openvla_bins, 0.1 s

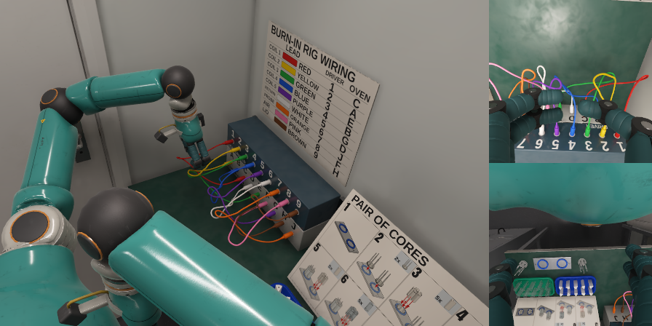R -138 238 503, -6 76 65, -52 -57 63, 126, tips 0 -75 146, 12 74 147, -12 74 147. L -130 -8 941, 6 72 70, -51 -58 64, 15, tips 0 16 130, 12 -16 130, -12 -16 131. Base. Camera 840, 6 -76 -64

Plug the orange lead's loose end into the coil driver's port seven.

128 128 128 128 128 128 255 128 128 128 128 128 128 128 128 128 123 126 127 128 128 128 30 128 128 128 128 128 128 128 128 128 128 128 128
